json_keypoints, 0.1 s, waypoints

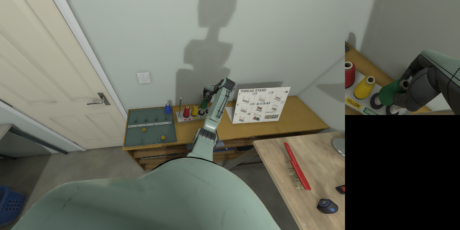R 793 49 203, -1 0 -100, 81 58 0, 19, tips 20 29 148, 20 81 150, 8 54 76, -14 51 67. Base. Head 24 54. Camera 97 30 865, 54 24 -81, 41 -91 0
{"arm": {"points": [793.6, 48.5, 323.4, 776.9, 37.3, 203.5, 808.9, 60.2, 203.3], "thumb": [19.8, 29.4, 148.3], "index": [20.0, 81.5, 149.8], "middle": [7.9, 54.1, 75.8], "ring": [-14.3, 51.4, 67.4]}, "base": [0.0, 0.0, 0.000], "head": [0.420, 0.937]}

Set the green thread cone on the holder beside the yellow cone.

{"arm": {"points": [793.1, 48.1, 305.2, 782.5, 41.2, 185.3, 802.3, 55.3, 185.2], "thumb": [21.1, 44.5, 144.6], "index": [22.1, 66.5, 145.9], "middle": [7.9, 53.3, 76.3], "ring": [-14.3, 51.4, 67.3]}, "head": [0.415, 0.937]}
